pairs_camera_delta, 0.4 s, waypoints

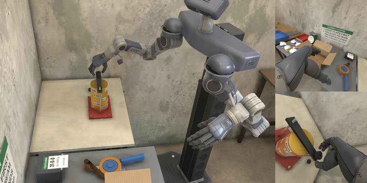R -239 -118 1684, -20 58 79, -91 19 -37, 44, tips 15 17 124, 24 76 126, 6 76 126, -10 40 64, -22 39 58. L 226 160 1082, -69 38 61, 48 -40 78, 96, tips 15 12 123, 21 -106 124, 4 -106 125, -13 -107 122, -28 -104 102. Base. Camera 1132, 7 -80 -59

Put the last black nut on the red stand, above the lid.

R: position x=-9 y=-28 z=-2 rotation rx=+0.1 ry=-0.4 rz=-0.2 grip=+1 thumb thumb_x=+0 thumb_y=+0 thumb_z=+0 index index_x=+0 index_y=-1 index_z=+0 middle middle_x=+0 middle_y=+0 middle_z=+0 ring ring_x=+0 ring_y=+0 ring_z=+1 little little_x=+0 little_y=+0 little_z=+1 | L: position x=+0 y=+0 z=+0 thumb thumb_x=+0 thumb_y=+0 thumb_z=+0 | base forward=+0 left=+0 turn_left=+0.0
